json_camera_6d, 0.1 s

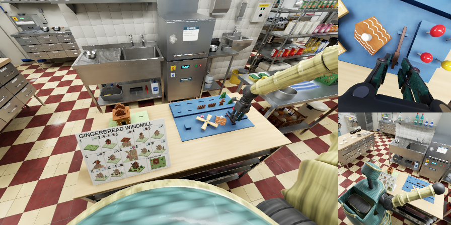R 486 39 880, 0 70 71, 97 -17 16, 29. Base. Head -8 45. Camera 1566, 0 -71 -71
{"arm": {"position": [0.486, 0.039, 0.880], "rotation": [-0.233, -0.691, 0.684, 0.972, -0.169, 0.161], "gripper": 0.029}, "base": [0.000, 0.000, 0.000], "head": [-0.136, 0.788]}

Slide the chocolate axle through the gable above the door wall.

{"arm": {"position": [0.486, 0.050, 0.892], "rotation": [-0.233, -0.691, 0.684, 0.972, -0.168, 0.161], "gripper": 0.029}, "base": [0.000, 0.000, 0.000], "head": [-0.138, 0.788]}
